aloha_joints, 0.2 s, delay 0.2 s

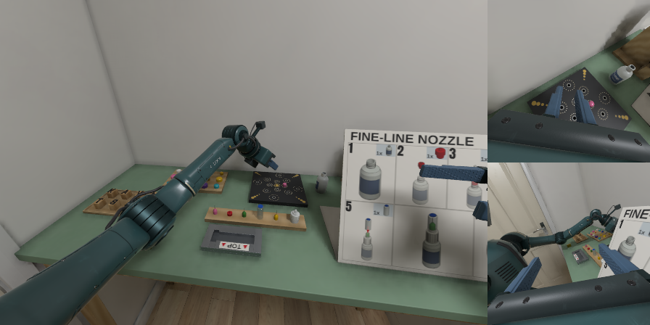R joints 31 37 17 111 -57 90 -25, 388 -229 1062, 12 99 -7, 99 -12 -12, 110. L joints 70 8 -39 53 -125 66 -16, 720 39 896, 54 -50 -68, -68 -74 0, 24. Torso joints 255. Base. Camera 119 18 1212, 87 18 -46, 20 -98 0
[1.230, 0.133, -0.678, 0.925, -2.182, 1.144, -0.284, 0.22, 0.536, 0.652, 0.301, 1.939, -0.999, 1.568, -0.444, 1.00, 0.255, 0.000, 0.000, 0.000]

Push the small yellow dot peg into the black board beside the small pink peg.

[1.186, 0.281, -0.614, 0.993, -2.182, 1.167, -0.283, 0.22, 0.533, 0.651, 0.302, 1.939, -1.000, 1.569, -0.446, 1.00, 0.256, 0.000, 0.000, 0.000]
